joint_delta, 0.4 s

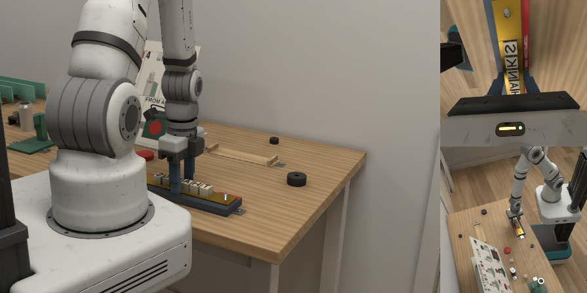R joints -26 30 140 1 10 -79, 358 148 30, -1 0 -100, 97 26 -1, 41. Torso joints 515. Base. Camera -341 -649 513, 67 66 -35, 70 -71 2

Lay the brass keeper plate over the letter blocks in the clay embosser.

R500501499503500497511 B500500500
